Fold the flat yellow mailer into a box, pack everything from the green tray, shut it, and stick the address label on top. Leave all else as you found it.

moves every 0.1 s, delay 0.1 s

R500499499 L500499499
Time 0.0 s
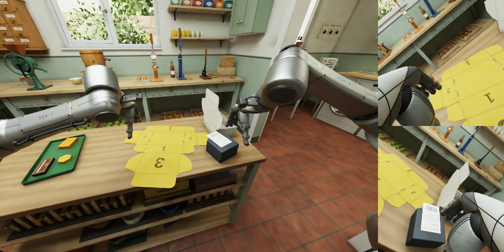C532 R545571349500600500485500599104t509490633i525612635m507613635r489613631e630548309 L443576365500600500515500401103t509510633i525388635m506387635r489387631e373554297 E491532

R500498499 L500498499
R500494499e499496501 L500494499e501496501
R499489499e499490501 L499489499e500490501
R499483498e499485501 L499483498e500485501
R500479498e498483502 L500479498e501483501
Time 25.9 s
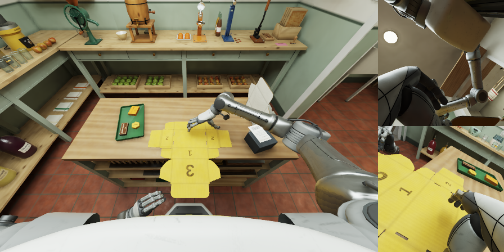C552 R524662363508599486400508500104t506461615i525642612m506642612r489643608e605600310 L470672272590500544500600500025t515470634i525429635m507429635r489428631e381629229 E500552

R501521496500499500500 L523499507
R501520496 L522499509
R500516497 L521499509
R500513499 L520499509t500498500i500502500m500502500r500502500
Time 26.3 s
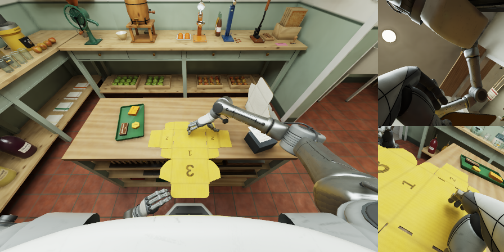C552 R524670362508599486400508499104t506461615i525643612m506643612r489643608e603603309 L478672275590500544500600500025t515470634i525429635m507429635r489428631e385632230 E500552

R500512499 L513499505t501495500i500505500m500505500r500505500
R500516499 Lt501495500i500505500m500505500
R500514498m498500503 Lt501495500i500505500m500505500r500505500
Rm497499505 Lt501495500i500505500m500505500r500505500
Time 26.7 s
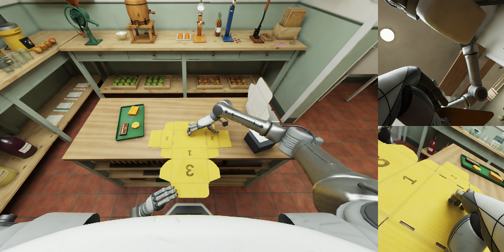C552 R524673363505599487400505499104t506461615i525643612m508643609r489644608e602606308 L484672278590500544500600500019t516467634i525432636m507432636r489431631e388634232 E500552

Rm496499506r499499501 Lt501496500i500505500m500505500r500505500
Rm496497507 Lt501496500i500506500m500506500r500505500
Lt501496500i500506500m500506500r500505500
Rm496493508r498498501 Lt501496500i500506500m500506500r500505500
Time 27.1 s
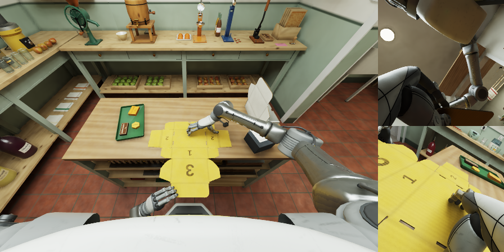C552 R524674364503599488400502499104t506460614i525643612m508647608r490644608e602606308 L484672278590500544500600500006t517461634i525439636m507439636r489438631e388634233 E500552

Ri499499500m496492508 Lt501496500i500505500r500505500
Rm495491509 Lt500494498i499504498m500502498r500505500
Rm495490509r499499501 Lt502481493i498509496m499505497r500506500
Ri500501500m495490509 Lt504470486i497515492m499508495r500505498
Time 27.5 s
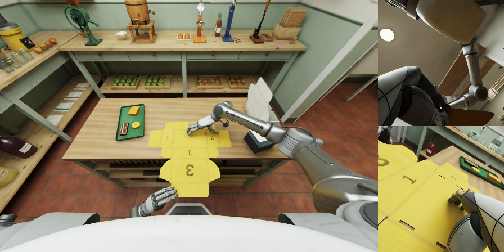C552 R524674364502599488400502499104t506460614i525642612m508647609r488643608e602606308 L484672278590500544500600500000t517460635i525444636m507443636r489443632e388634233 E500552

Rm495489509r500501500 Lt504467483i496517491m499509495r500507497
Rm495488510 Lt504467484i495518492m500510496r500507497
R500511498m495487510 L499502500t504467484i493516492m500509496r500506497
R500512498m495486510r501500500 L499512501503500500500t504467484i492515493m500508496
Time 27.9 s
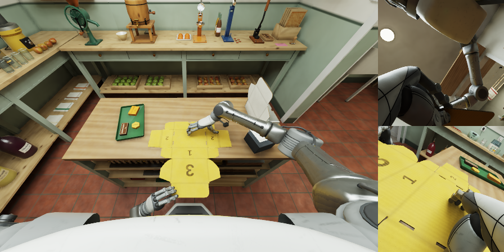C552 R523674364502599488400502499104t506460614i525643612m508647610r488643608e602606308 L484672278590500544500600500000t517458634i529446635m506445635r489445632e388634233 E500552

R500514498 L499524503506500500500t504466484i494516492
Rm494485510 L499530505507500500500t504467484e526515516
Rm494484511 L500530508506500500500t504467484
L500530511506500500500t504467483
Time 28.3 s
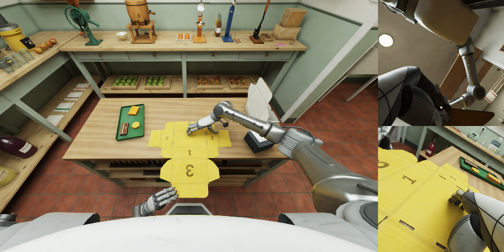C552 R523674364501599488400501499104t506460614i525643612m508646610r489643608e602607309 L483680280590496544500600508000t517458634i527446635m507444635r489443632e395639237 E500552

Rm494483511 L500527514505500500500t504467484r500509496
L500517518496500501500t504467484
Rm494482512 L500505522487500501500t504467484
R501514497m495481512 L501496527488500500500t504467484i494514493
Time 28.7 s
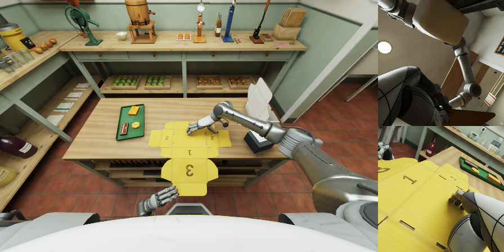C552 R523674364501599489400501499104t506460614i525643612m506646610r489643608e602607309 L483691284590494544500599513000t517459634i528447634m507444635r489442632e407644243 E500552

Rt500501500 L502491530492500500500t505466484
Rm499481512 L503483524494500500500t505466483r500508496
Rm500481512 L503475513494500500500t505466483
Rm500480512 L502469503492500499500t505466483e468485493
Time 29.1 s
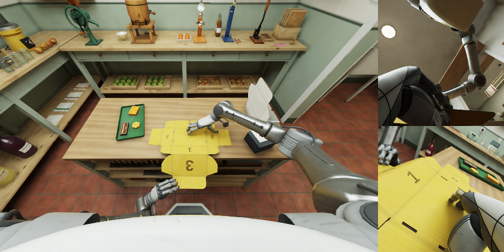C552 R523673365501599489400501499104t506460614i525643612m501645610r488643608e602607308 L483689292590500544499600501000t517459634i529448634m507445635r489443632e403642244 E500552

L501467499491500499500t505466484i492514493m499507497
Rt500501501m501480513 L502466497489500499500t505466484
Rm502479513 L502466497487499499500t505466484
L502466498486500499500t505466483
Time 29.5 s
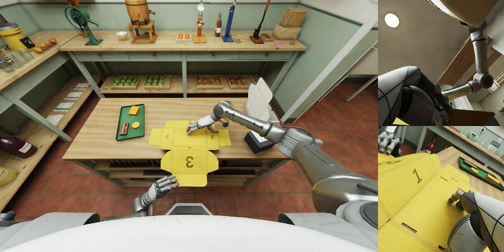C552 R523674365501599489400501499104t506460614i525643612m502645610r488643608e602607308 L483676292590506544499599487000t517459634i527447635m507445635r489444631e390635239 E500552

Rm503478513 L502466499486500500500t505466483r500506497
L502466501486500500500t505466483
Rm504478513 L502466504486500499500t505466484i494516492e480481489
Rm504477513 L502466506487500499500t505466484e482482491
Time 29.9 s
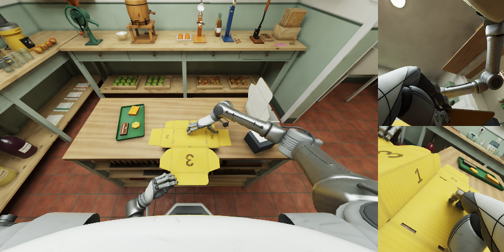C552 R523674365501599489400501500104t506460614i525643612m503644611r488643608e602607308 L484663291590516542499594467000t517459634i527446635m507445635r489444631e379627232 E500552

Rm505477513 L502468507488499499500t506466484e485485490
L502479505492499500500t505467484e491491493
Rm505477513 L502491503497500500500t505467484e497497497
Rm506476513 Lt505467484
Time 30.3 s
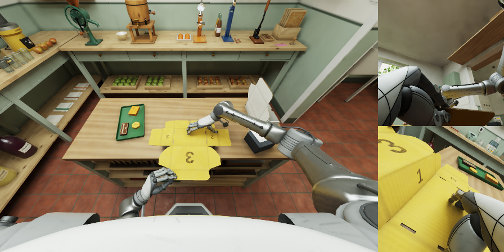C552 R523674365501599489400501500104t506460614i525643612m504644611r489643608e602607308 L484652292590522539500588452000t517458634i524445635m507444635r489444631e372621229 E500552

Lt505467484
Rm506476512 L501497504498500500500t505467484
L500485515491500500500t505467484
Rm506475512 L499471526484500500500t505467484
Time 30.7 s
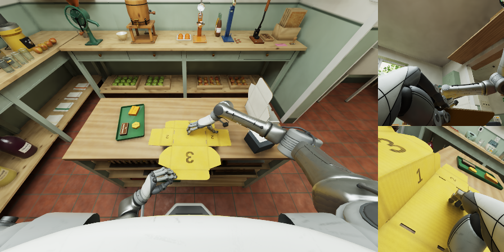C552 R523674365500599489400501501104t506460614i525643612m505644611r489643608e602607308 L483652293590522538499587451000t517458634i524445635m507444635r489444631e372621228 E500552

L499463530479500500500t505467484m499508496
Rm506475512 L500463529478499500500t505467484
L500470522482500500500t505467484
Rm506475512 L503476514488501500500t505467484i497516492e559535436
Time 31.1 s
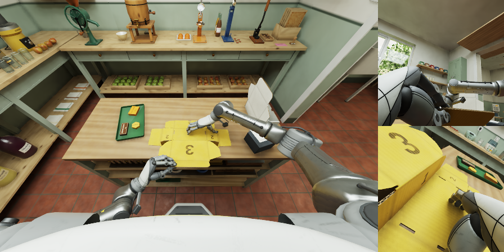C552 R523674365501599489400501501104t506460614i525643612m506644611r489643608e602607308 L483641302590530532499574432000t517458634i524445635m507444635r489444631e371618222 E500552

L501482512491501500500t505467484e584543434
Rm505475512 L498488513490499501500t505467483e583537453
L499487515490499501500t505467483i503515493e567528480
L499485524485499501500t504467483e552527507
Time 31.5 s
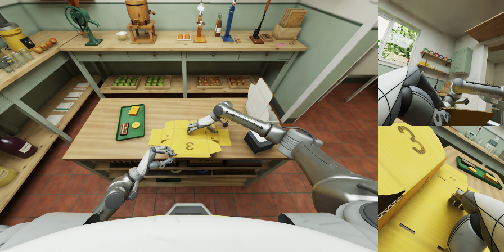C552 R523674365500599489400501501104t506460614i525643612m507643612r489643608e602607308 L483631310590535524499559419000t517458634i518445635m506445635r489445631e397632201 E500552

L499481533481499501500t504468484i501516493e518522537
Rm501479512 L499480540478499501500t504468484i496517492e503519557
Rm501480512 L499482544477499501500t504467484e506518567
Rm500482511 L499486546476499501500t504467484
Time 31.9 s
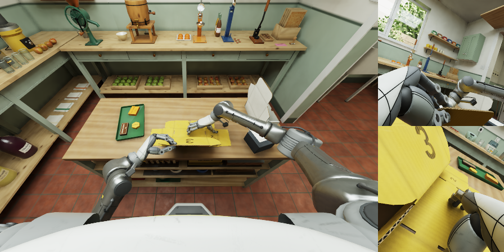C552 R523673365500599489400500500104t506460614i525643612m511639612r489643608e602607308 L483625319590541516498541409000t517458634i528445635m507444635r489444631e407642213 E500552

L499489547476499501500t504467484i503516493
Rm497483511 L499494548476499501500t503467484
Rm496484511 L499498548475499501500t503468484
Rm495485511 L499503547475499502500t503467484
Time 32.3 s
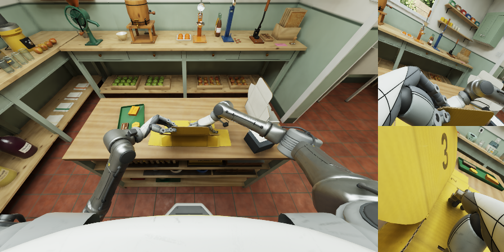C552 R523673364500599488400500500104t506460614i526643612m512639613r489643608e602607308 L483620340590544500498503400000t517458634i528445635m506444635r489445631e409645244 E500552

Rm497486511 L499509547475499502500t503466484
Rm496486511 L499516547475500502500t504466484r500504498
Rm496487511 L500521545475500502500t504467484m499508496r500501500
Rm495488510 L500518530483500502500t504467484
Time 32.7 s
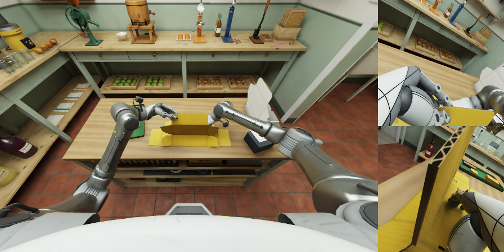C552 R523673365500599489400500499104t506461614i525643612m510639613r489643608e602607309 L483620359590541484498467406000t517459634i530445635m506446634r489448629e408638273 E500552

Lt504466484i491517492
Rm494489510 L499502486505500501500t504466484r500501500
Rt500502501m494490509 L499492465513500501500t504466484e498516466
Rm493490509 L499488454517500501500t504466484
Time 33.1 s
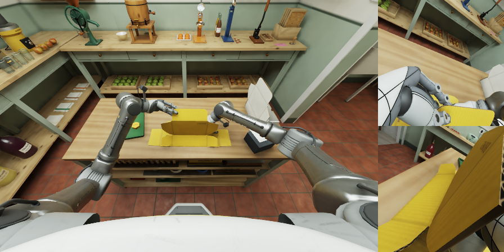C552 R523673364500599489400500499104t506461614i525643612m510640613r489643608e602607308 L483622365590539479499454411000t517459634i530444635m505448634r489448630e408635280 E500552

Rm492491509 L499487452517500500500t504466484m500507496r500502499
Rt500501501m492491509 L499488461506501500500t504466484i492514493m500508495r500504498
Rm491492509 L499488473491501500500t504466484i492513494m500509495r500506497
Rm491492508 L500493489477501500500t504467484
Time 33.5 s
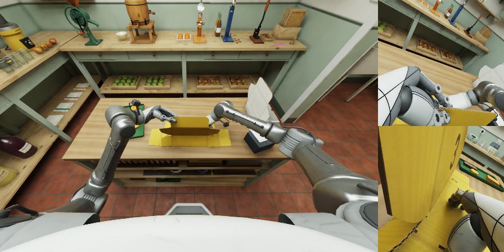C552 R523673364500599489400500498104t506461615i525643612m509640613r489643608e602607308 L483616347589543487500471404000t517459634i529446635m505445635r489445631e407640264 E500552

L500498501469501500500t504467484
Rm491493508 L500503511464501500500t504467484i497514493
Rm490494507 L500507517463501500500t503467484
Rt500501501 L500511519463500501500t503467485i497513494e494475540
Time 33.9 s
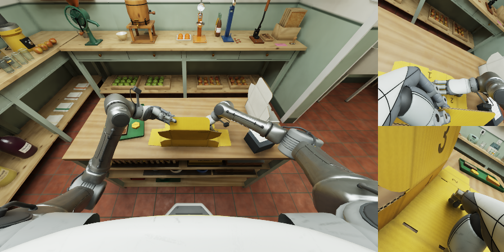C552 R523673364500599489400500498104t506461615i525643612m509640613r489643608e602607308 L483614346589534471499436423000t517459634i525446635m505445635r488444631e405634277 E500552

Rm489495507 L500514518463500501500t503467484i495510495m500510494e488471537
L500516516464500501500t503466484i495509496e487470533
Rm489495506 L500518514464500501500t503466484i496510495e489469531
Rm489496506 L500519512463499501500t503467484i497512495m501510495e493471529
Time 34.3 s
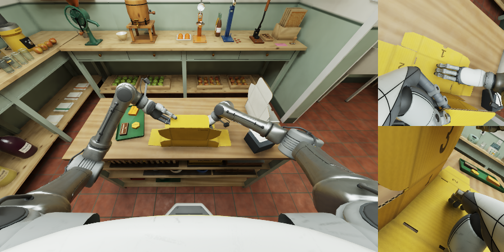C552 R523673364500599489400500498104t506461615i525643612m508641613r489643608e602607308 L483619352589514456499406467000t517459634i525446635m505445634r488444631e401623292 E500552

Rt500501501 L499520509463499501500t503467485e499476526
Rm492493507 L499520506464500502500t502467485e505480524
L500521504464500502500t502467484e509482523
Rm495489508 L500521503464500501500t502468485e512482523
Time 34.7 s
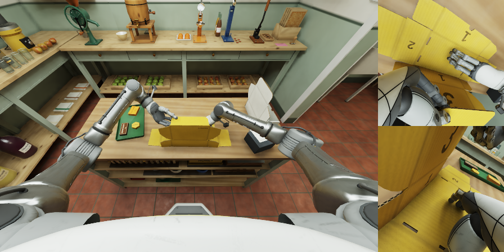C552 R523674364501599489400501498104t506460614i525643612m502647611r488643608e602607308 L483626356589490455500402520000t517459634i524445635m507445635r488445631e400613303 E500552

Rm496488509 L500520502466500501500t502468485e516485522
Rm496487509 L499513501477500501500t502468485e513491516
Rm497486509 Lt501468485e505495508
L500496499511501500500t501468484m499510494e490492500
